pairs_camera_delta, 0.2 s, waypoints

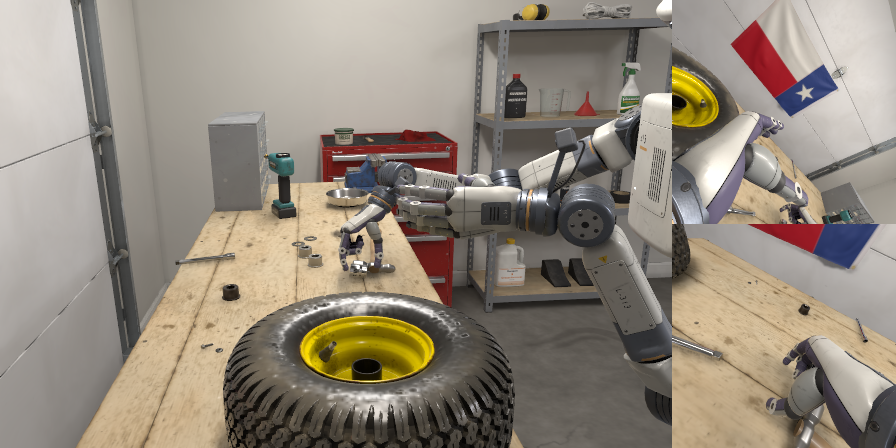R 57 90 1294, 7 100 -1, -98 7 -19, 38, tips 15 10 125, 15 83 126, 7 43 74, -10 40 66, -21 39 59. L 152 -58 877, -47 -28 83, 88 -23 42, 96, tips 15 12 123, 21 -106 124, 4 -106 125, -13 -107 122, -28 -104 102. Base. Camera 511, -2 -96 -29

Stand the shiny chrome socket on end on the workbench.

R: position x=-1 y=+0 z=+2 rotation rx=-8.6 ry=+1.2 rz=-1.7 grip=-1 thumb thumb_x=+0 thumb_y=+0 thumb_z=+0 index index_x=+0 index_y=+0 index_z=+0 middle middle_x=+0 middle_y=+0 middle_z=-1 ring ring_x=+0 ring_y=+0 ring_z=+0 little little_x=+0 little_y=+0 little_z=+0 | L: position x=+0 y=+0 z=+0 | base forward=+0 left=+0 turn_left=+0.0
